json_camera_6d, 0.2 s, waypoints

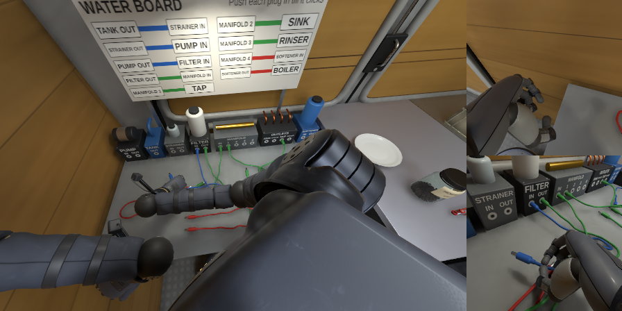R -268 130 715, -33 21 92, 74 -54 39, 0, tips 18 37 107, 19 52 109, 7 45 63, -10 43 56, -22 42 51. L -311 307 445, -38 24 90, 65 -62 44, 14, tips 18 -26 106, 17 -67 107, 6 -44 75, -10 -40 66, -21 -39 60. Base. Head -49 54. Camera 702, 0 -58 -81
{"right": {"position": [-0.268, 0.130, 0.715], "rotation": [-0.582, -0.813, -0.025, 0.744, -0.545, 0.387], "gripper": 0.000, "thumb": [0.018, 0.037, 0.107], "index": [0.019, 0.052, 0.109], "middle": [0.007, 0.045, 0.063], "ring": [-0.010, 0.043, 0.056], "little": [-0.022, 0.042, 0.051]}, "left": {"position": [-0.311, 0.307, 0.445], "rotation": [-0.658, -0.749, -0.076, 0.652, -0.618, 0.439], "gripper": 0.014, "thumb": [0.018, -0.026, 0.106], "index": [0.017, -0.067, 0.107], "middle": [0.006, -0.044, 0.075], "ring": [-0.010, -0.040, 0.066], "little": [-0.021, -0.039, 0.060]}, "base": [0.000, 0.000, 0.000], "head": [-0.860, 0.948]}

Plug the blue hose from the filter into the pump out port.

{"right": {"position": [-0.282, 0.121, 0.735], "rotation": [-0.474, -0.880, 0.023, 0.839, -0.444, 0.314], "gripper": 0.000, "thumb": [0.019, 0.049, 0.101], "index": [0.021, 0.041, 0.101], "middle": [0.007, 0.044, 0.063], "ring": [-0.010, 0.042, 0.056], "little": [-0.021, 0.041, 0.051]}, "left": {"position": [-0.311, 0.306, 0.445], "rotation": [-0.658, -0.749, -0.075, 0.653, -0.618, 0.439], "gripper": 0.014, "thumb": [0.018, -0.026, 0.106], "index": [0.017, -0.067, 0.108], "middle": [0.006, -0.044, 0.075], "ring": [-0.010, -0.040, 0.066], "little": [-0.021, -0.039, 0.060]}, "base": [0.000, 0.000, 0.000], "head": [-0.859, 0.948]}
